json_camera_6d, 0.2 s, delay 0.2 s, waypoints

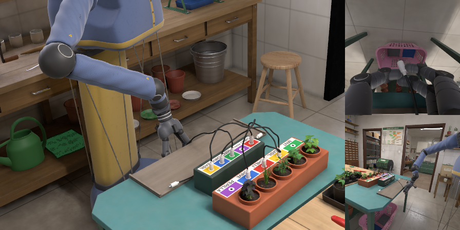R 35 181 2103, 35 91 21, 73 -41 55, 0, tips 0 -12 157, 15 14 162, -15 -1 155. Base. Camera 1878, -7 -88 -47
{"arm": {"position": [0.035, 0.181, 2.103], "rotation": [-0.585, 0.039, 0.810, 0.731, -0.408, 0.547], "gripper": 0.000, "thumb": [0.000, -0.012, 0.157], "index": [0.015, 0.014, 0.162], "middle": [-0.015, -0.001, 0.155]}, "base": [0.000, 0.000, 0.000]}

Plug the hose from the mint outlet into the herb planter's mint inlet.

{"arm": {"position": [0.034, 0.180, 2.103], "rotation": [-0.582, 0.038, 0.813, 0.737, -0.398, 0.546], "gripper": 0.000, "thumb": [0.000, -0.003, 0.153], "index": [0.015, -0.003, 0.154], "middle": [-0.015, -0.001, 0.156]}, "base": [0.000, 0.000, 0.000]}
